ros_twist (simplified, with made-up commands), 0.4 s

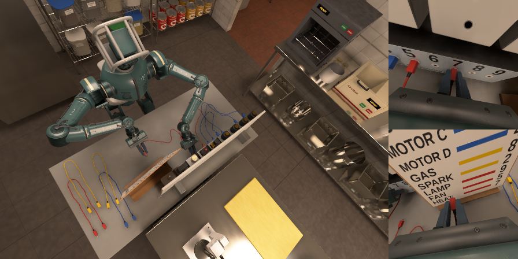R 467 -159 170, 74 1 -67, 1 -100 -1, 13. L 628 113 69, 72 0 -69, 0 -100 0, 13. Base. Camera 773 -288 1267, -21 38 -90, 61 77 19

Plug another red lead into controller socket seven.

right_twist: {linear: {x: 0.000, y: 0.000, z: 0.000}, angular: {x: 0.00, y: 0.00, z: 0.00}}
right_gripper: {position: 0.000}
left_twist: {linear: {x: 0.012, y: 0.001, z: -0.001}, angular: {x: 0.00, y: 0.00, z: 0.00}}
left_gripper: {position: 0.000}
cmd_vel: {linear: {x: 0.000, y: 0.000}, angular: {z: 0.000}}
